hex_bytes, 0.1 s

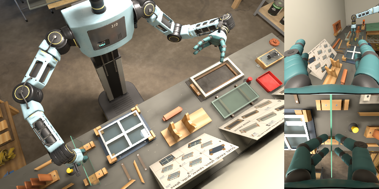R -323 1000 102, 2 100 1, -86 2 -51, 14, tips 19 -15 131, 19 15 131, -19 14 131, -19 -15 131. L 315 715 553, -53 7 -85, -82 23 53, 112, tips 19 66 131, 19 -66 131, -19 -66 131, -19 66 131. Base. Camera 1210, 0 90 43, 100 0 0

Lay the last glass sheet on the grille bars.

800800800800800800F1580083C7FE8007B67FE8007BB7FF8008367FC800800800800800800000800800800800800800800800800800800800800800800
